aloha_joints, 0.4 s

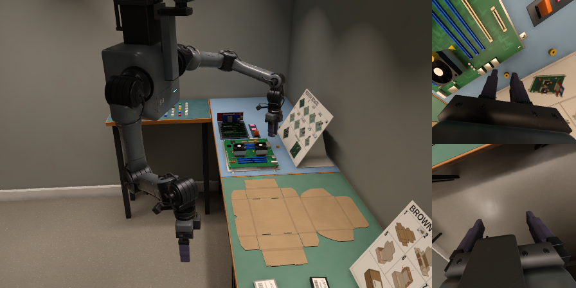R joints -3 -5 39 121 -5 -115 -48, 313 -447 99, 0 0 -100, 24 -97 0, 94. L joints 58 68 -73 81 -75 -9 76, 447 507 81, 0 -1 -100, 41 91 0, 29. Torso joints 498. Base. Camera 656 -1265 897, -25 86 -45, 96 28 -1
[1.006, 1.182, -1.274, 1.406, -1.307, -0.158, 1.323, 0.31, -0.050, -0.090, 0.675, 2.111, -0.093, -2.013, -0.837, 1.00, 0.498, 0.000, 0.000, 0.000]

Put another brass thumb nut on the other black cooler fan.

[0.968, 1.072, -1.203, 1.229, -1.310, -0.194, 1.858, 0.34, -0.050, -0.090, 0.676, 2.111, -0.093, -2.013, -0.838, 1.00, 0.498, 0.000, 0.000, 0.000]
